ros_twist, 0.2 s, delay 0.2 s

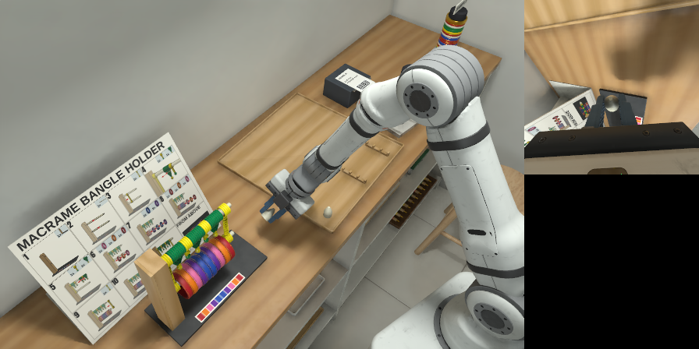R 556 166 90, 29 43 -85, -89 -20 -41, 22. Base. Camera 15 547 1015, 54 -36 -76, -56 -83 0

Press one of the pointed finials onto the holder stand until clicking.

twist: {linear: {x: -0.002, y: 0.123, z: 0.021}, angular: {x: 0.51, y: 0.25, z: 0.29}}
gripper: {position: 0.000}
cmd_vel: {linear: {x: 0.000, y: 0.000}, angular: {z: 0.00}}
